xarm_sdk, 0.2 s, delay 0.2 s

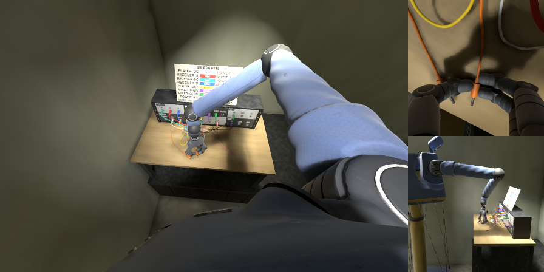R 602 -126 1, -6 -1 -100, 15 -99 0, 6, tips 0 -16 157, 15 13 158, -15 14 159. Head -19 53. Camera 126 -12 852, 57 -20 -80, -32 -95 1
arm.set_servo_cartesian([601.6, -125.6, 1.0, -179.8, 3.2, 8.5])
arm.set_gripper_position(36)
arm.move_thumb(0.0, -15.7, 157.1)
arm.move_index(15.2, 13.0, 158.1)
arm.move_middle(-15.2, 13.5, 159.2)
head.move(-18.9, 53.0)

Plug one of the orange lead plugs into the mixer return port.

arm.set_servo_cartesian([601.3, -125.1, 1.0, -179.7, 3.3, 8.4])
arm.set_gripper_position(0)
arm.move_thumb(0.0, 2.2, 145.7)
arm.move_index(15.2, -1.7, 151.0)
arm.move_middle(-15.2, -4.5, 150.3)
head.move(-18.8, 52.9)
